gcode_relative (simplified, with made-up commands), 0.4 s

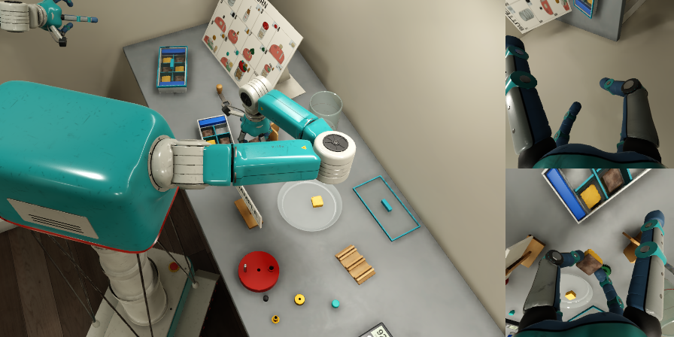R 331 -349 120, 1 0 -100, 64 -77 0, 25, tips 0 -20 123, 89 0 114, 0 19 122, -84 0 118. L 489 259 330, 81 -12 -57, -58 -2 -82, 43, tips 0 28 123, 96 0 108, 0 -28 123, -93 0 111. Base. Camera -517 -553 1272, 54 14 -83, 25 -97 1

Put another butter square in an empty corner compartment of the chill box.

T1 G91 G1 X8.4 Y90.4 Z-17.8 A0.0 B-0.3 C-5.6 S10.6
T2 G91 G1 X0.4 Y0.0 Z-0.1 A0.0 B0.0 C0.0 S43.4
